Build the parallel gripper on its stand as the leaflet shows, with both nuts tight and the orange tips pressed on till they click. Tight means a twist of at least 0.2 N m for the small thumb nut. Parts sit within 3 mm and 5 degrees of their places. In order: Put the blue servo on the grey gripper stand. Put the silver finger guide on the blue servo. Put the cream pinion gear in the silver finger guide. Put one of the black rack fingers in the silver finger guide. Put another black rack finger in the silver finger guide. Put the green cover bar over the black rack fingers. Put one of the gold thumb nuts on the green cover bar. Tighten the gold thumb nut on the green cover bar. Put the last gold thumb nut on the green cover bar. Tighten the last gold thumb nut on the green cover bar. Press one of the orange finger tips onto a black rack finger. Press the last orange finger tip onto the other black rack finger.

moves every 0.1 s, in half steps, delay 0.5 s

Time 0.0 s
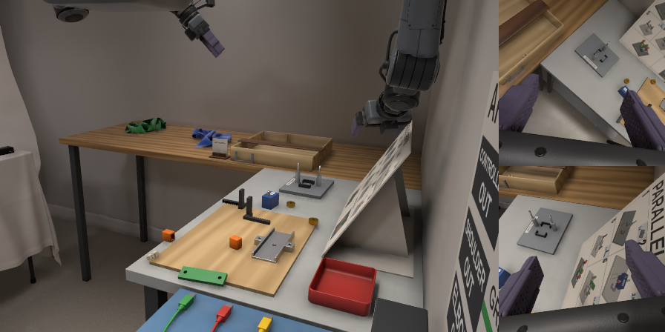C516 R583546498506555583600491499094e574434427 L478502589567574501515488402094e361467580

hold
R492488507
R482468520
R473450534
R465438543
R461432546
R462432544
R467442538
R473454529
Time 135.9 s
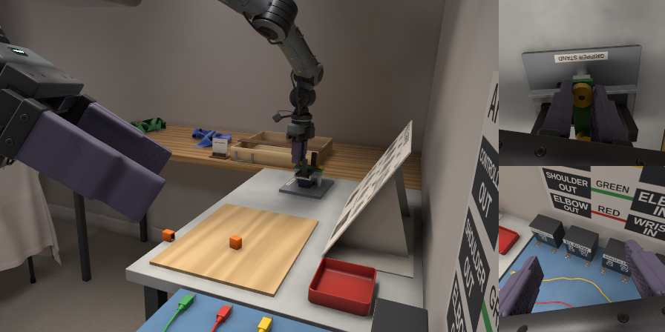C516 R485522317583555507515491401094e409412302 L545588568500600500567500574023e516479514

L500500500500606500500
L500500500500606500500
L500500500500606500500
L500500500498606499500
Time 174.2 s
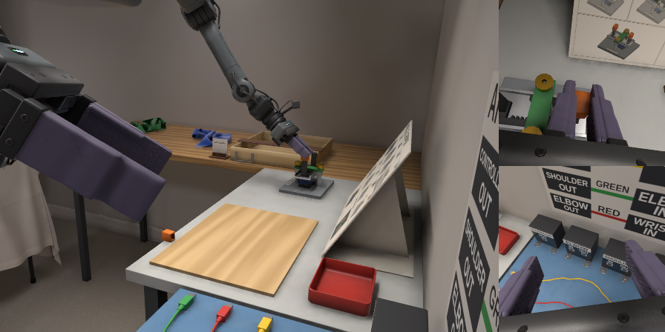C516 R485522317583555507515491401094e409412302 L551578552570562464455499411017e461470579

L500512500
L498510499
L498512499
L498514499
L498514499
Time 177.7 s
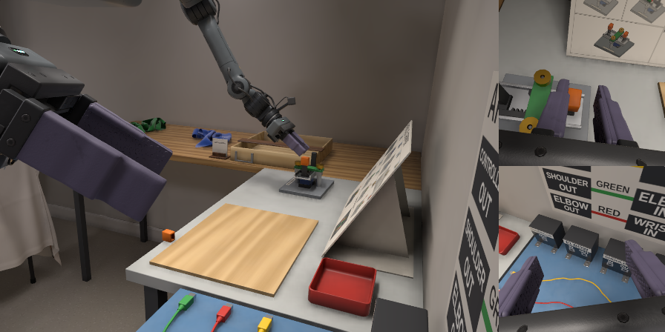C516 R485522317583555508515491401094e409412302 L545573550570562464455500411030e461463582

L423516429
L422516431500502500500
L425516430
L423518429
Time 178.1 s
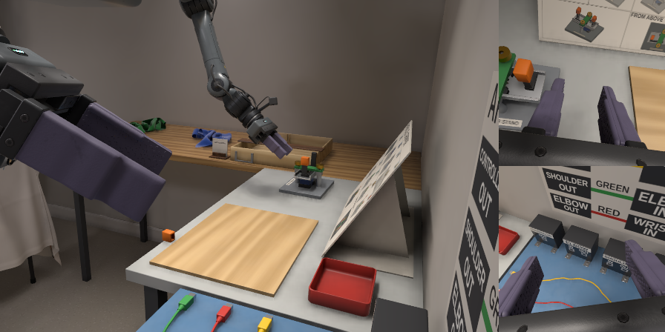C516 R485522317583555508515491401094e409412302 L526575533570562464454500411040e458462582

L423518429500502500500
L422518431
L424516431
L423518429499502502500
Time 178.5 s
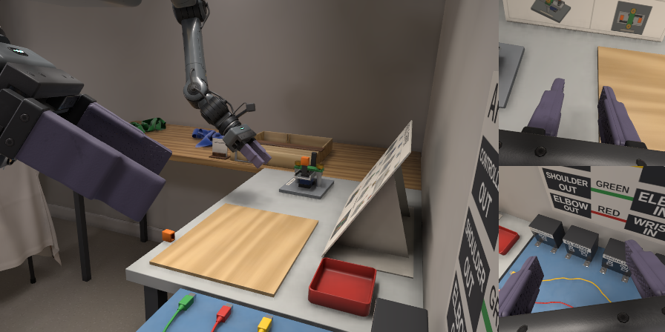C516 R485522317583555507515491401094e409412302 L509578518570562464454500411040e452470581

L423518429
L425518430
L423518429
L425518430500502500500
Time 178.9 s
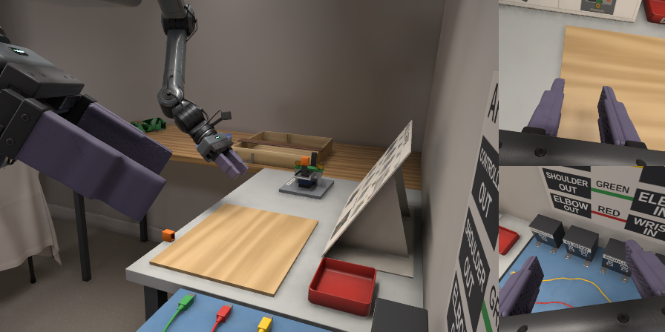C516 R485522317583555507515491401094e409412302 L491582502569562463453500412040e443481577

L424520431502502501500
L426520432
L428520431
L436518439
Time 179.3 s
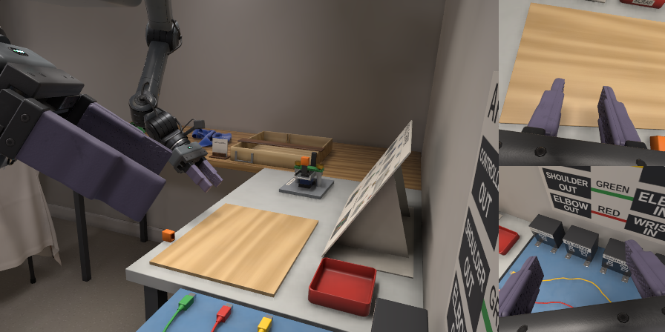C516 R485522317583555507515491401094e409412302 L477586488568562462452499412040e431492569

L448518450
L468522465
L483522479
L493514490
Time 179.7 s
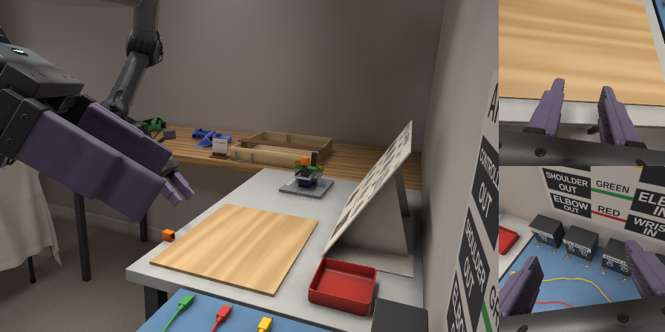C516 R485522317583555507515491401094e409412302 L458591471568563462452500412040e419501557

hold
hold
hold
L505510503496502494500
